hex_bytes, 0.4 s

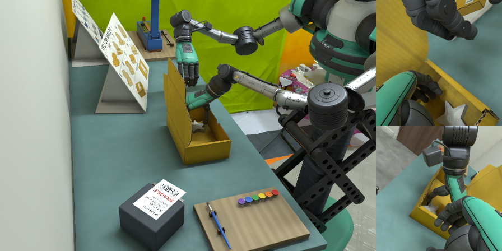R 32 551 1113, 1 100 0, 27 0 -96, 34, tips 15 22 124, 21 71 125, 4 72 126, -12 72 122, -27 74 109. L 48 648 989, 0 100 1, 100 0 -3, 62, tips 15 -8 124, 21 -84 125, 4 -85 125, -12 -86 122, -27 -94 107. Base. Camera 689, 2 56 83, 100 -4 0

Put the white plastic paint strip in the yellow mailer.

800800800800800800A538008008008008008008008008008008008008008008005F788F4E88007FB9898C98027D380180083780180184280180084C801801886806800800800
